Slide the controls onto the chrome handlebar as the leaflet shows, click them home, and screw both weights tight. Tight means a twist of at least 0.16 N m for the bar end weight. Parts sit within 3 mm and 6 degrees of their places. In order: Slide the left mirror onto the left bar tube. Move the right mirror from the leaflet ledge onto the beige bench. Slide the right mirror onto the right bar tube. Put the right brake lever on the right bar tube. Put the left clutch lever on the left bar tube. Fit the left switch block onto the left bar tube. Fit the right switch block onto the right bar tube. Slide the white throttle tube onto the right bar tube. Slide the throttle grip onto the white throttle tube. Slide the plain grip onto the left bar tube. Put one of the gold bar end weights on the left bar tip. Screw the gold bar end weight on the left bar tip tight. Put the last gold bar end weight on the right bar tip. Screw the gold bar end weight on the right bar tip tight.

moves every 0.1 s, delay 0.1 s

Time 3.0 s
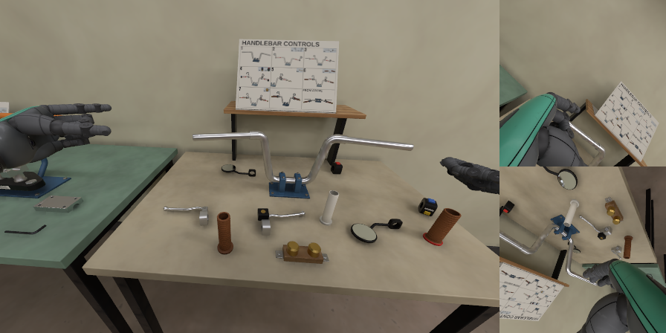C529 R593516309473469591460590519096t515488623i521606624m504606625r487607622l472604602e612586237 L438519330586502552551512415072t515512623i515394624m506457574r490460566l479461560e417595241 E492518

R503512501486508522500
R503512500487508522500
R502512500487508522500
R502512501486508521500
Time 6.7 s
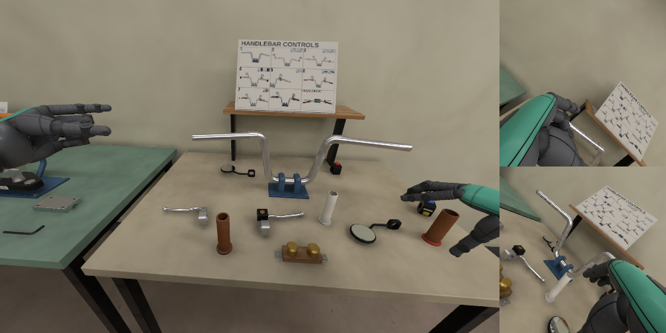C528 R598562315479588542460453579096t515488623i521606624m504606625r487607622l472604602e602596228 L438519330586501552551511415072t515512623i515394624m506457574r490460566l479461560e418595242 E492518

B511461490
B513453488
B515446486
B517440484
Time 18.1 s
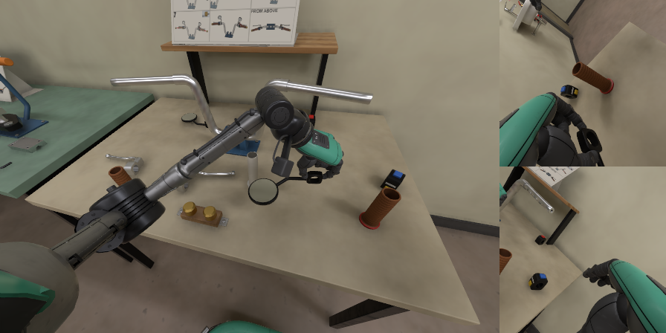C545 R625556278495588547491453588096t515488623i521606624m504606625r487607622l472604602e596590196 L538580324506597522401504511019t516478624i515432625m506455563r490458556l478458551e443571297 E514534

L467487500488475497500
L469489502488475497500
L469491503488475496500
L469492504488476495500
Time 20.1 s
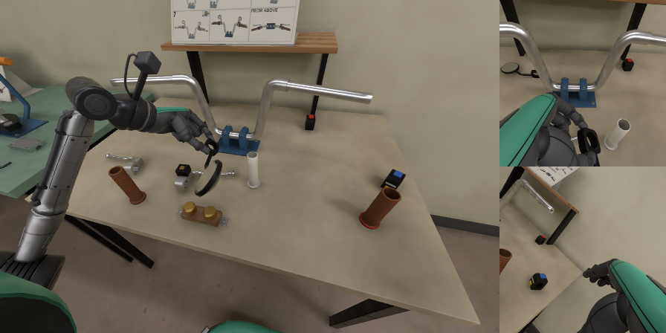C545 R625556278495588547491453588096t515488623i521606624m504606625r487607622l472604602e596590196 L473564339563577490503485401019t512477624i517432625m506455563r490457556l478458551e404579267 E514534

hold
Lt509466488
hold
hold
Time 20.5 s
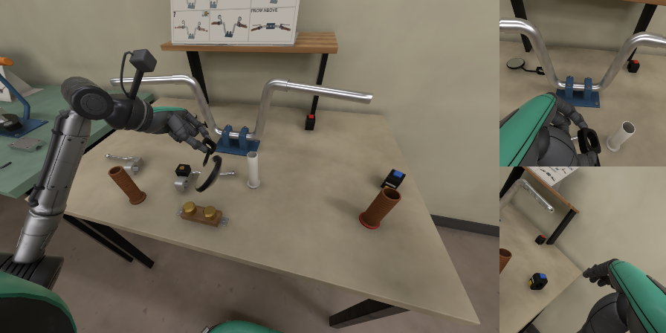C545 R625556278495588547492453588096t515488623i521606624m504606625r487607622l472604602e596590196 L473564339563577490504484401019t513478624i517432625m506455563r490457556l478458551e404579267 E514534

L485497506496491495500
L470496512492482490500t508466488
L461495515490478487500
L461495515490478487500
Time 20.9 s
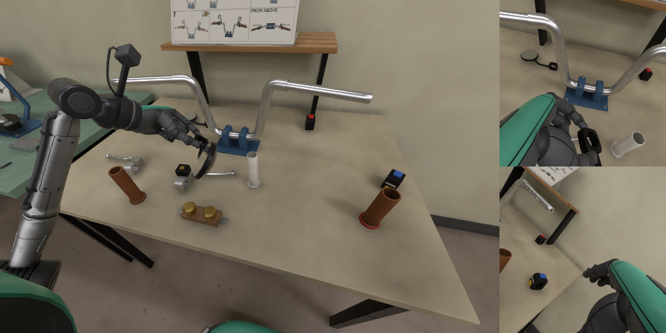C545 R625556278495588547492453588096t515488623i521606624m504606625r487607622l472604602e596590196 L465563342571571496518477404019t515478624i517433625m506455563r490457556l478458551e403580265 E514534

L460495516491478487500
L459495517491478487500
L458495518491478486500t508465488i503531488
L457494518492478486500
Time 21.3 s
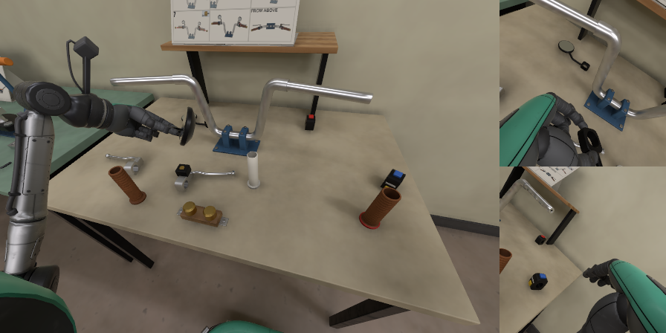C545 R625556278495588547492453588096t515488623i521606624m504606625r487607622l472604602e596590196 L449560350582557512540460417019t515478624i517433625m506455563r490457556l478458551e404582262 E514534

L456494518492478485500
L455494519492478485500
L454494520492478485500t503467488
L452493521493479485500
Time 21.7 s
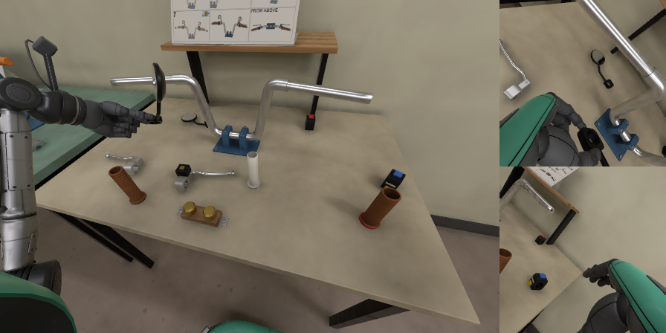C545 R625556278495588547491453588096t515488623i521606624m504606625r487607622l472604602e596590196 L431558358585541533552441438019t520477625i515432625m506455563r490457556l478458551e405582264 E514534

L452493521493479484500
L452493522493479484500
L452493523494479483500t501468488i506532487
L452492524494479483500
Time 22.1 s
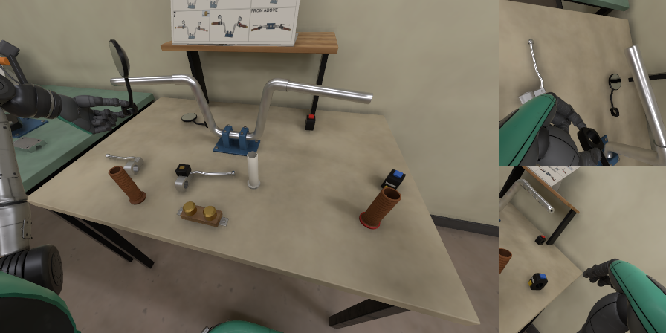C545 R625556278495588547491453588096t515488623i521606624m504606625r487607622l472604602e596590196 L411555368580527554552424460019t520477625i514432625m506455563r490457556l478458551e404578268 E514534

L454493524494479483500t500468488
L456493525495479483500
L460493525495479482500
L464492526495479482500t499468488
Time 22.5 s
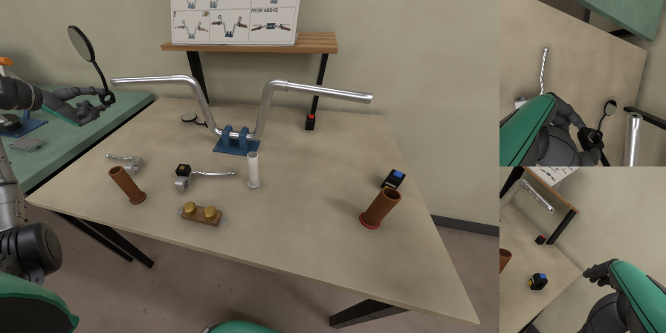C545 R625556278495588547491453588096t515488623i521606624m504606625r487607622l472604602e596590196 L392552379566513574539410481018t520476624i514431625m506455563r490457556l478458551e403572275 E514534

L471493527496480482500
L478494527496480482500t498468489i506533487
L490495526496481483500
L501495525497482484500
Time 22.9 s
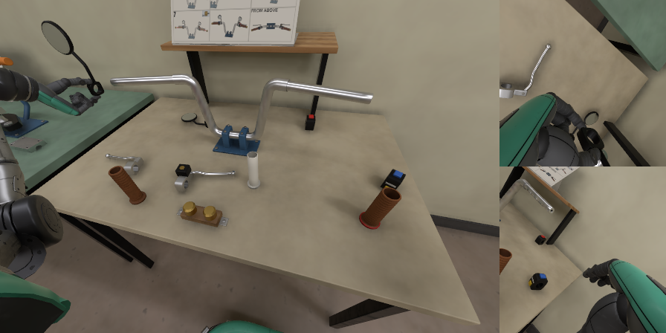C545 R625556278495588547491453588096t515488623i521606624m504606625r487607622l472604602e596590196 L380549391546504589518402495018t520476624i514431626m506455563r490457556l478458551e404563283 E514534

L512497520498485486500
L517498515499489490500t498468488
L512498508499494495500
hold
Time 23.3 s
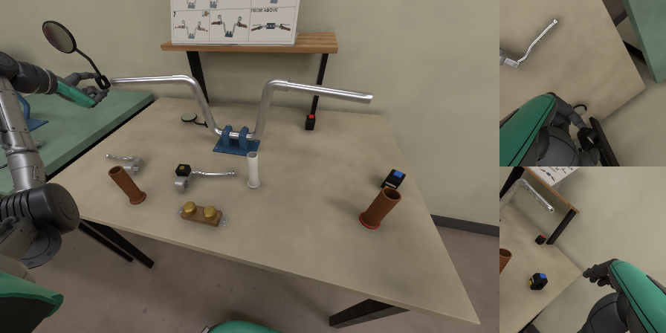C545 R625556278495588547492453588096t515488623i521606624m504606625r487607622l472604602e596590196 L384548399528501596500400501019t518476624i515431626m506455563r490457556l478458551e409562289 E514534

hold
L500500499501500500500
hold
hold
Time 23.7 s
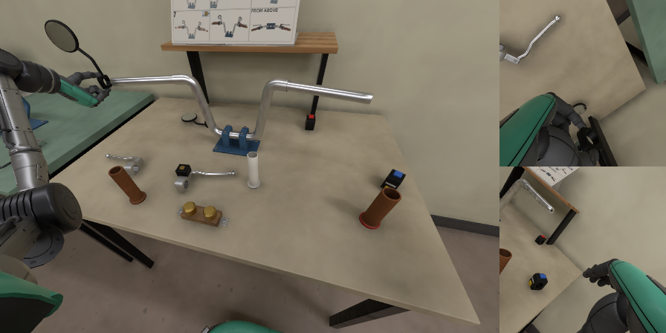C545 R625556278495588547491453588096t515488623i521606624m504606625r487607622l472604602e596590196 L384548399528500596500400500019t517476624i515431626m506455563r490457556l478458551e410562289 E514534

L506500499501500504500
L510500498502500507500t499468488
L508500498501500506500
L503499499
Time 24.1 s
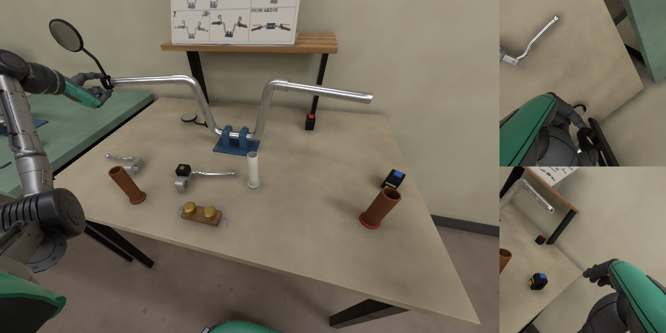C545 R625556278495588547491453588096t515488623i521606624m504606625r487607622l472604602e596590196 L386549398528500596505400499019t516476624i515431626m506455563r490457556l478458551e410564288 E514534

hold
hold
L499499500499499495500
L498499500498498491500
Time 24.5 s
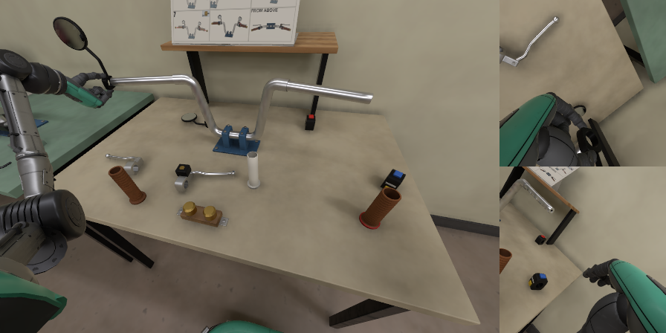C545 R625556278495588547491453588096t515488623i521606624m504606625r487607622l472604602e596590196 L386549398528501596506400499019t513476624i515431626m506455563r490457556l478458551e410565288 E514534

L499499500498498493500
L500499500
Lt504468489i505534486
hold
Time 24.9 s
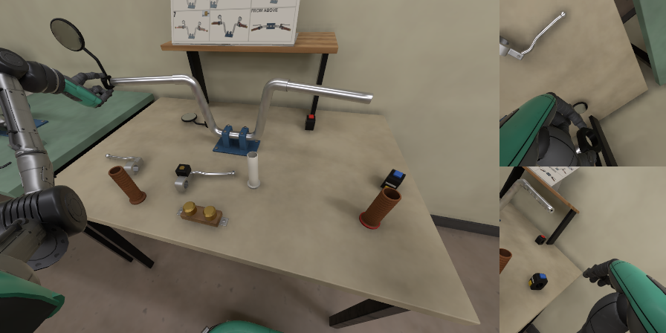C545 R625556278495588547491453588096t515488623i521606624m504606625r487607622l472604602e596590196 L386548398526501597498400501019t513476624i515431626m506455563r490457556l478458551e411564289 E514534

hold
L502499499499500498500
L505499499499499497500
L507499499
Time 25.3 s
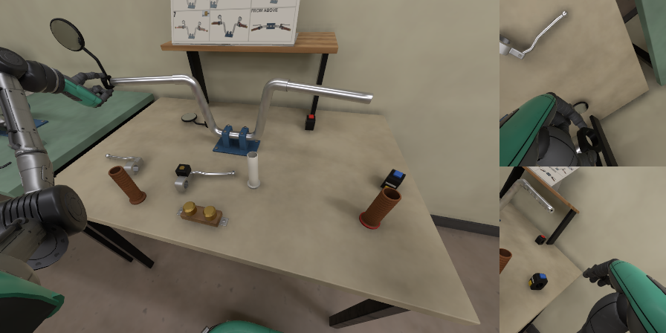C545 R625556278495588547491453588096t515488623i521606624m504606625r487607622l472604602e596590196 L387548398525501597496400502019t514476624i516431626m506455563r490457556l478458551e411564289 E514534

L507499500
L506499500500500500500t505468489
L506499500
L506499499
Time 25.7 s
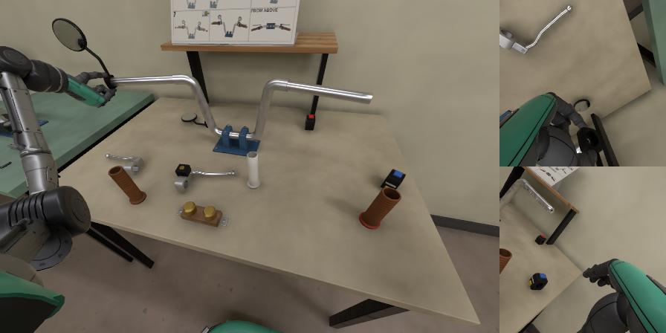C545 R625556278495588547491453588096t515488623i521606624m504606625r487607622l472604602e596590196 L389548398525501597495400502019t515476624i516431626m506455563r490457556l478458551e412564289 E514534

L507499499
L506499499
L506499499
hold
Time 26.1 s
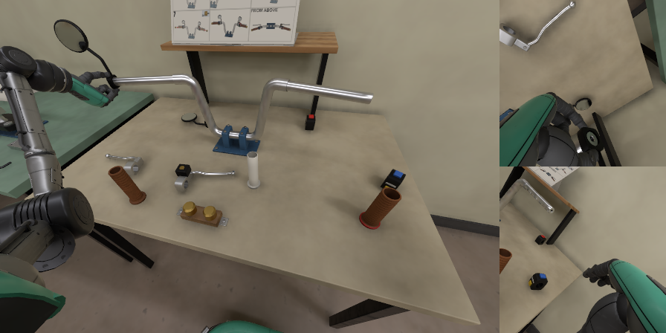C545 R625556278495588547491453588096t515488623i521606624m504606625r487607622l472604602e596590196 L391548398525501597495400503019t517477624i516431626m506455563r490457556l478458551e413566289 E514534

hold
hold
L511499499500506500500t501470490i504531488
L520499499500511499500t500475492i503527490
L525499500501516499500t497477493i503524492
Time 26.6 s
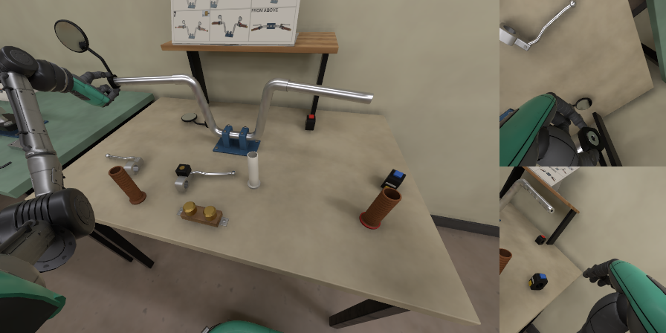C545 R625556278495588547491453588096t515488623i521606624m504606625r487607622l472604602e596590196 L393548398526501596495400503019t519477624i515432626m506455563r490457556l478458551e413566289 E514534

L527499500501518499500t495479494i503521493
L525500501500519500500t496483496i502511497
L521498504501519500500t502497500i500503500
L520499505502519499500t499507502i500498501m500500501l501501501
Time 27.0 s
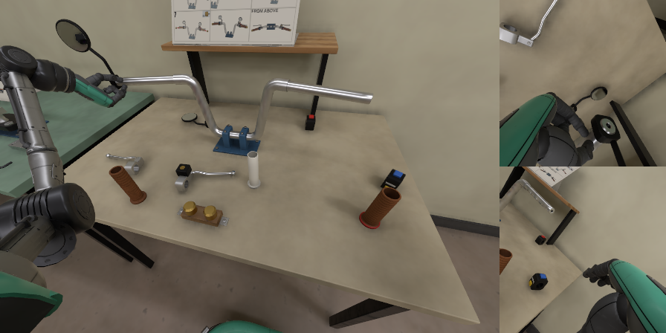C545 R625556278495588547492453588096t515488623i521606624m504606625r487607622l472604602e596590196 L401548397547500588495400503000t517463621i516443623m506455562r490457556l478458551e413563291 E514534

L522500505501518499500m500501503r500501502l501501502
L528500504501513500500i500499500m500501504r500501503l501501503
L532499502501508500500t500497500i500502500
L534499500i500504500m500500503r500500502
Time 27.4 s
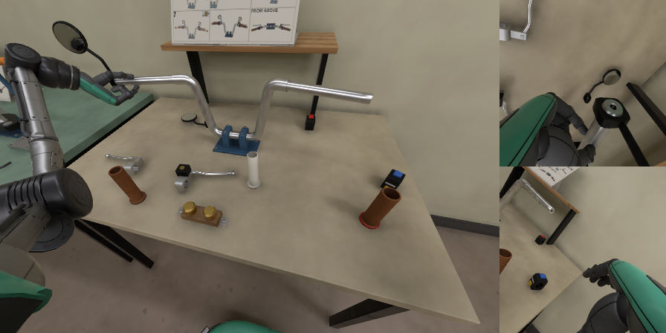C545 R625556278495588547491453588096t515488623i521606624m504606625r487607622l472604602e596590196 L411548398566499575495400503008t516470623i516438624m506456565r490458558l479459553e415558294 E514534

L534499500
L535499500i501506499l500501501
L535499500t501497500i501507499
L533499500
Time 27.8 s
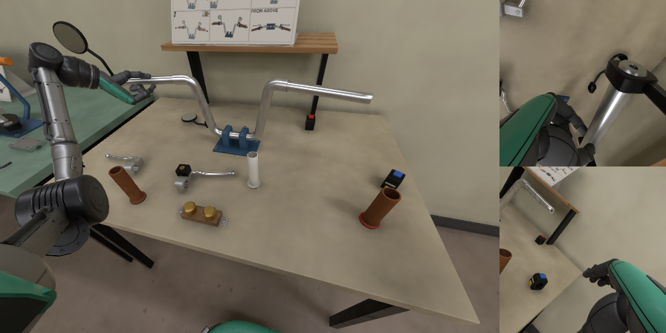C545 R625556278495588547491453588096t515488623i521606624m504606625r487607622l472604602e596590196 L426548397568498573495400503006t516468623i516438625m506456568r490458560l478460554e422565294 E514534

L528499500t501497499
L518499501
L508499502500501500500
hold
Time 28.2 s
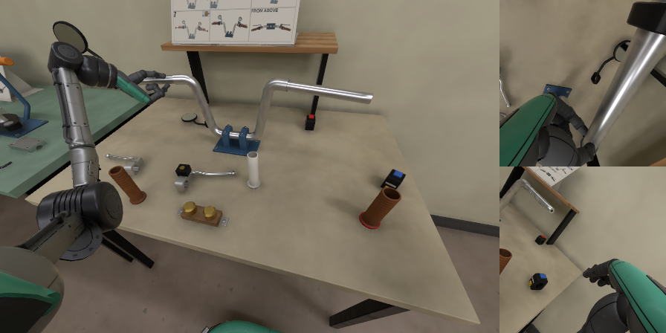C545 R625556278495588547491453588096t515488623i521606624m504606625r487607622l472604602e596590196 L435548397568498573495400503005t516467623i516439625m506456568r490458560l478460555e424567294 E514534

hold
L503499501r500501501
L505499501m500500502l501500501
L506499501r500501502
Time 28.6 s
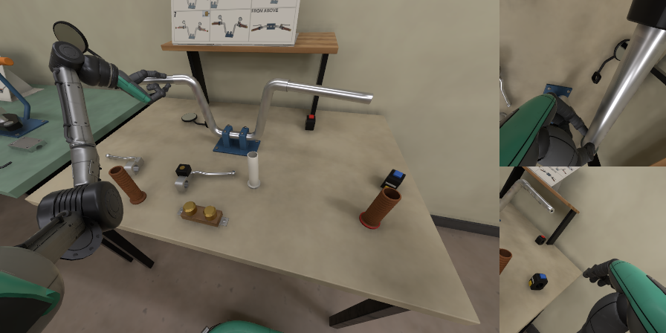C545 R625556278495588547491453588096t515488623i521606624m504606625r487607622l472604602e596590196 L435548397569499573495400503005t516467623i516439625m506456568r490458560l478460555e425567295 E514534

L506499501l501500502
L506500500m500500501
L505500500l500500501
L504499501
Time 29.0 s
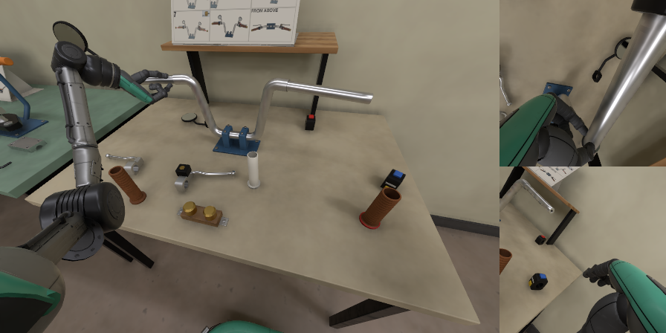C545 R625556278495588547491453588096t515488623i521606624m504606625r487607622l472604602e596590196 L437548397569499572495400503004t516467623i516440625m506456570r490459562l479460557e425568294 E514534

Li500504499m500500501
hold
hold
L491500494t500499500i500502499
L480500488t500501500i500501500
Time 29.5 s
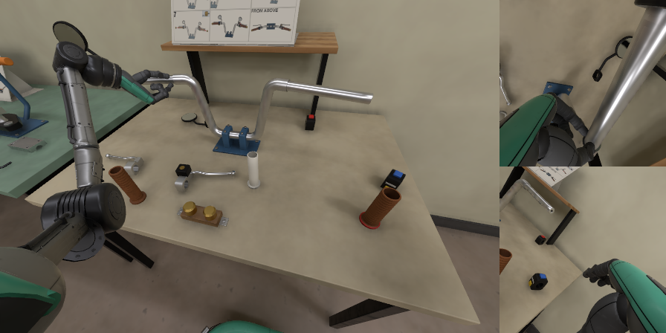C545 R625556278495588547491453588096t515488623i521606624m504606625r487607622l472604602e596590196 L437548397569499572495400503004t516467623i516440625m507456571r490459562l479460557e425568294 E514534

L469500485i500498500m500500499
L464501487501499499500t499509501i499490501m500500501r500500502l500500501
L461501492503499499500t499515501i499485500m500500502l500500502
L460502498503499500500t499519501i499481500r500500502
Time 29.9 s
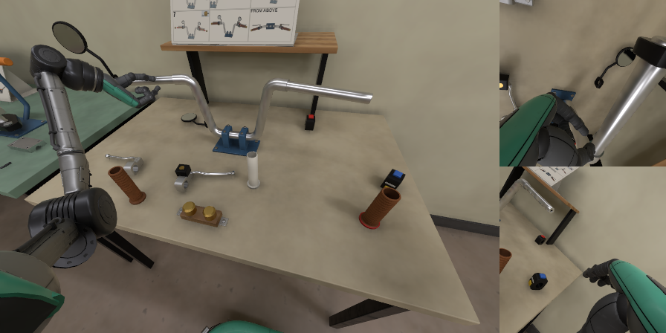C545 R625556278495588547491453588096t515488623i521606624m504606625r487607622l472604602e596590196 L426548392568498573494400502007t516469623i516438625m507456571r490459563l479460557e421569291 E514534

L459502501503499500500t500517501i500484500m500500502r500500502
L459501501503499500500t500509500l500500501
L459501500504498499500t500504500
L460501500504498499500m500500501
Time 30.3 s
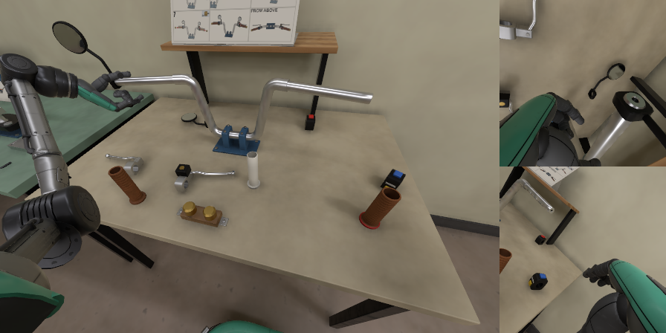C545 R625556278495588547492453588096t515488623i521606624m504606625r487607622l472604602e596590196 L410549391568494573494400498037t515489624i515418625m507456573r490460566l478460559e414565290 E514534

L460502500503498500500
L461501501503499500500
L464501501503499500500
L470501501503499500500
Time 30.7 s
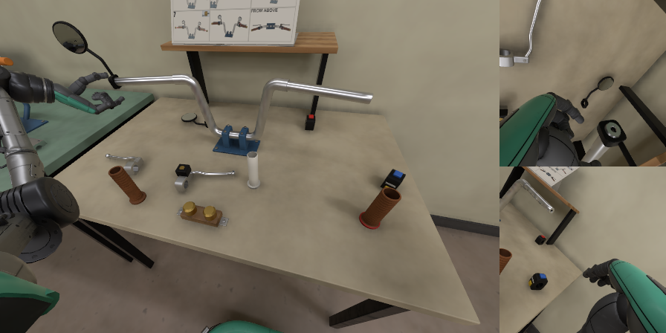C545 R625556278495588547492453588096t515488623i521606624m504606625r487607622l472604602e596590196 L393550391566490574493401493039t515490624i515417625m507456574r490459566l478460559e408558290 E514534

L482500500
L494499500500499500500
hold
hold
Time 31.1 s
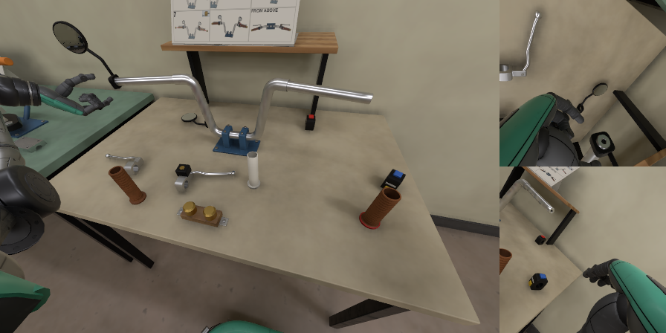C545 R625556278495588547491453588096t515488623i521606624m504606625r487607622l472604602e596590196 L385550392566488574493401490039t515490624i515417625m507456574r490459566l478460559e405553290 E514534

L504499505
L508499510499500499500
L512498513
L512498513498500499500
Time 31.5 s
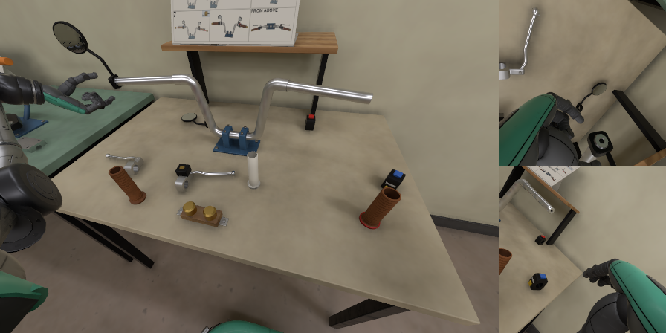C545 R625556278495588547491453588096t515488623i521606624m504606625r487607622l472604602e596590196 L387550394566488574492401491039t515490624i515417625m507456574r490459566l478460559e406551292 E514534

L511498512
L509497510499499499500
L506498506
hold
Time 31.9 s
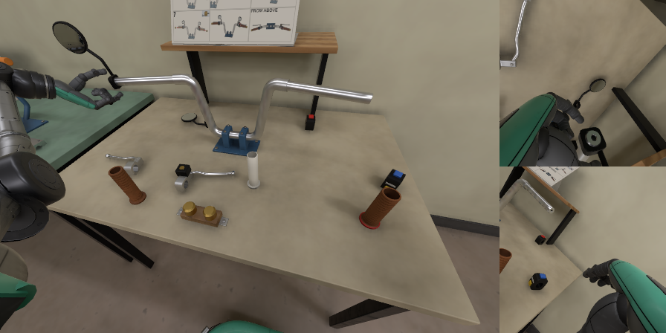C545 R625556278495588547491453588096t515488623i521606624m504606625r487607622l472604602e596590196 L391549399565488575491401492039t515490624i515417625m507456574r490459566l478460559e408548294 E514534

hold
hold
Lt500494500i500505500
hold
Li500505500
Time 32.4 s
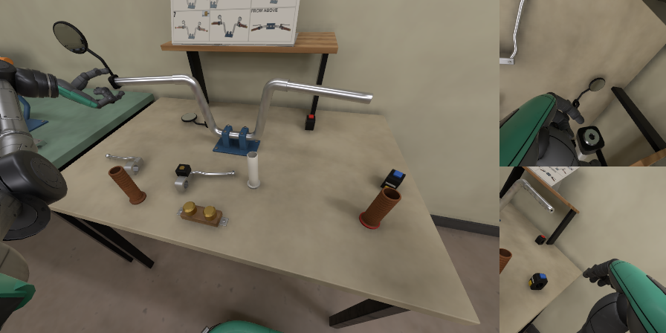C545 R625556278495588547491453588096t515488623i521606624m504606625r487607622l472604602e596590196 L392549399565488575491401492035t515488624i515419625m507456574r490459566l478460559e408548294 E514534

Lt501496500i500505500
Li500505500
Lt501497500i500505500
Lt500496500i500505500
